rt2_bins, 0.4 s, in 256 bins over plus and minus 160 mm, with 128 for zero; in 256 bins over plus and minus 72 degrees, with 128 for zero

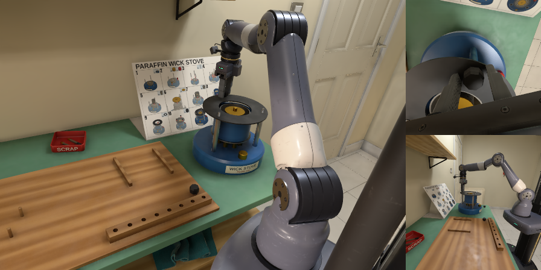R 526 -360 216, 0 0 -100, 13 -99 0, 40. Base. Camera -44 524 650, 51 -69 -51, -77 -64 10

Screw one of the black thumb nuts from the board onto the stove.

0 128 129 128 127 128 211 161 128 128 128
